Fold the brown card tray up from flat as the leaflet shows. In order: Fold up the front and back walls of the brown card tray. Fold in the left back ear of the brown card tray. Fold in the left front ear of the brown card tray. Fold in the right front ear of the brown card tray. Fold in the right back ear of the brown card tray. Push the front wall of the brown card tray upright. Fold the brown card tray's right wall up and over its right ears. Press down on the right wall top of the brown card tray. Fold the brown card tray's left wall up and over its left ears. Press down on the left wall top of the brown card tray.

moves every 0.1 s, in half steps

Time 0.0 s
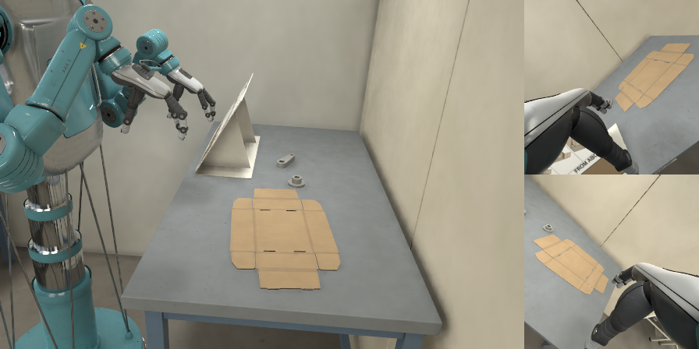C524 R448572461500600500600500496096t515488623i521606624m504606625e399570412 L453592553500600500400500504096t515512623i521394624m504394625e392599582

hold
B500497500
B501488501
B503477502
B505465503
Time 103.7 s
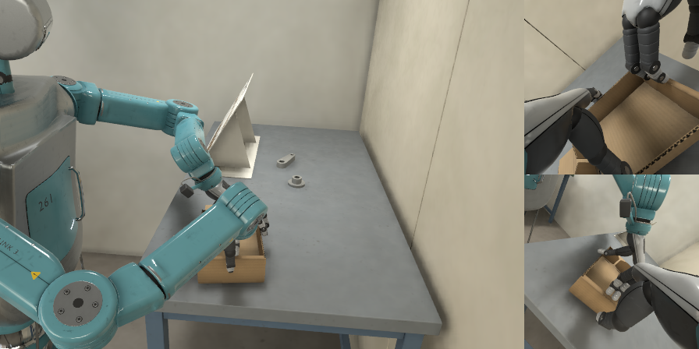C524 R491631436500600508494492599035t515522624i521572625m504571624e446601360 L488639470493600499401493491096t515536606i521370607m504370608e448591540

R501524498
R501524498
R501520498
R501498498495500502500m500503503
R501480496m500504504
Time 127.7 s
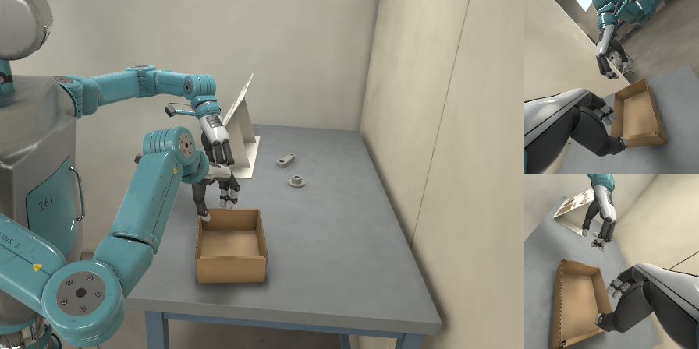C524 R482609448509599511561486578042t515518624i521575626m504576626e448597361 L478610498508599489446513583036t515478624i521428626m504428626e414574576

hold
hold
hold
hold
hold
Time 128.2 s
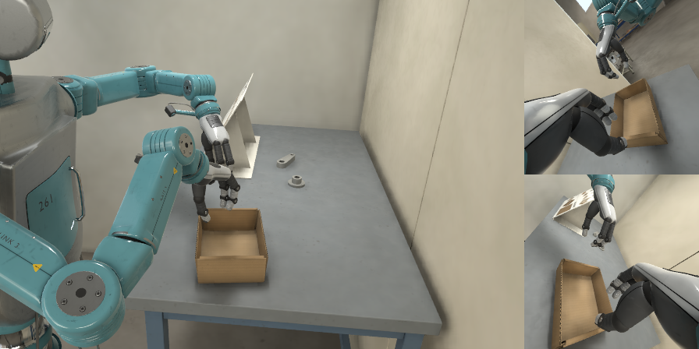C524 R482609448509599511561486578042t515518624i521575626m504576626e448597361 L478610498508599489446513583036t515478624i521428626m504428626e414574576

done
